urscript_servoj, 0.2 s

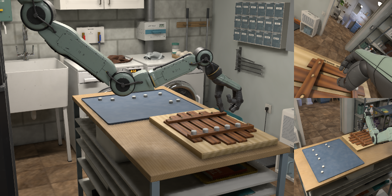R joints 12 44 70 2 -76 -3, 829 -131 98, 0 0 -100, 99 -16 0, 25, tips 19 34 149, 31 78 150, 9 78 150, -13 48 80. Torso joints 661. Base. Camera 27 -1492 568, 30 92 -27, 95 -31 0
servoj([0.2058, 0.7620, 1.2136, 0.0284, -1.3257, -0.0445])
rq_move(199)
set_thumb([0.019, 0.034, 0.149])
set_index([0.031, 0.078, 0.150])
set_middle([0.009, 0.078, 0.150])
set_ring([-0.013, 0.048, 0.080])
set_torso([0.661])
set_base([0.000, 0.000, 0.0000])

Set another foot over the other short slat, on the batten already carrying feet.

servoj([0.1212, 0.7096, 1.3138, -0.0460, -1.3747, 0.0664])
set_base([0.000, 0.000, -0.0003])
